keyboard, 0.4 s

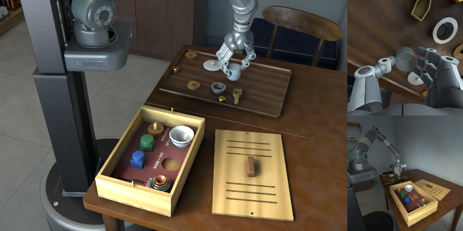R 262 878 1368, -3 100 -1, -97 -3 -26, 53, tips 0 -37 175, 30 35 177, 0 40 178, -30 35 177. Base. Camera 936, 0 64 77, 100 -1 0

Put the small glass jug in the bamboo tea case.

> a11 r21 s22 q1 x15 thumb 0 -2 1 index 0 -2 0 middle 0 -2 0 ring 0 -1 0
